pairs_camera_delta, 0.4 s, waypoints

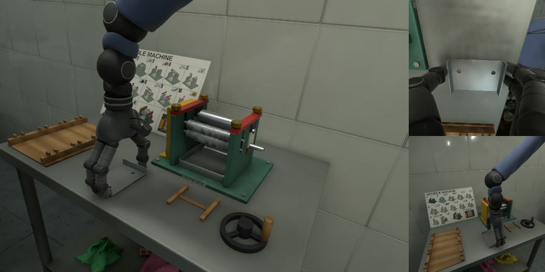R -204 96 631, -8 91 41, -50 32 -80, 113, tips 0 -69 177, 15 66 178, -15 67 178. Camera 1193, 8 -91 -42

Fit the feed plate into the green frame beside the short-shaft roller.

position x=+7 y=-69 z=-31 rotation rx=-0.2 ry=+0.0 rz=+0.1 grip=-15 thumb thumb_x=+0 thumb_y=+36 thumb_z=-2 index index_x=+0 index_y=-30 index_z=-1 middle middle_x=+0 middle_y=-29 middle_z=+0
